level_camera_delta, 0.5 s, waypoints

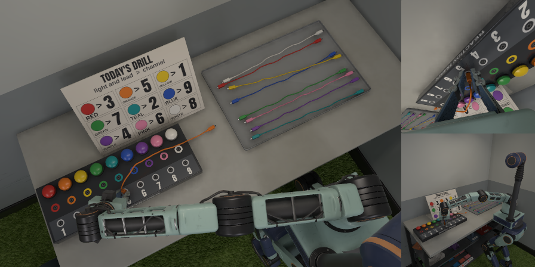R -266 1111 192, 3 91 41, -100 0 9, 18. Base. Camera 1178, -1 94 35, 100 1 0

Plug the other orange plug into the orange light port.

R499491497500501501508 B500500500
